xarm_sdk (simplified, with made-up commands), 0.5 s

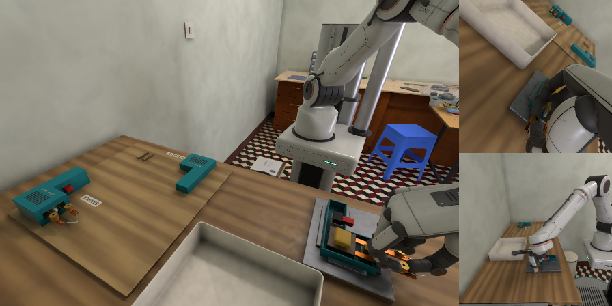R 548 304 42, 0 0 -100, 27 -96 0, 1, tips 20 50 155, 29 81 157, 9 63 99, -14 58 89, -30 58 80. Base. Camera 925 174 433, -71 -48 -51, -57 82 0
arm.set_servo_cartesian([548.2, 303.8, 42.2, 179.9, -0.3, 15.7])
arm.set_gripper_position(3)
arm.move_thumb(20.2, 50.3, 154.9)
arm.move_index(29.2, 81.1, 156.9)
arm.move_middle(8.8, 63.1, 98.9)
arm.move_ring(-13.9, 57.8, 89.1)
arm.move_little(-30.3, 57.8, 80.3)
base.move(0.0, 0.0, 0.0)

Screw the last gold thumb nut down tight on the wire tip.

arm.set_servo_cartesian([548.2, 303.9, 42.1, 179.9, -0.2, 15.7])
arm.set_gripper_position(47)
arm.move_thumb(25.5, 45.5, 154.3)
arm.move_index(24.9, 86.8, 156.7)
arm.move_middle(8.8, 63.1, 98.5)
arm.move_ring(-13.9, 57.8, 89.2)
arm.move_little(-29.8, 57.9, 80.4)
base.move(0.1, 0.0, 0.0)
